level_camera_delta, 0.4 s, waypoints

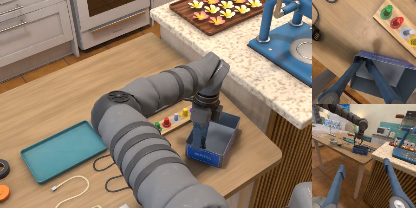R 537 789 652, -88 18 44, 37 -34 86, 124. L 101 905 773, -8 99 -14, 40 16 90, 12. Camera 935, -1 69 73, 100 2 0

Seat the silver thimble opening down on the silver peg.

R500500500 L526504488500500500499
